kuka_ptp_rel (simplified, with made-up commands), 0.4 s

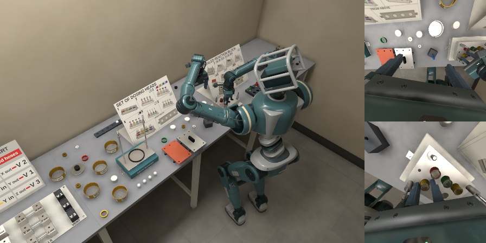R joints 105 5 -100 99 103 -79 26, 367 60 922, 1 0 -100, 91 -42 1, 27. L joints 145 60 -117 108 -59 103 -135, 373 295 1110, 0 -1 -100, 0 -100 1, 110. Torso joints 330. Base. Camera -699 965 2094, 62 -33 -71, -47 -88 0

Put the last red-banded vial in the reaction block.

R: PTP_REL {A1 2.07, A2 0.87, A3 2.57, A4 -0.12, A5 2.39, A6 -2.70, A7 -0.65}
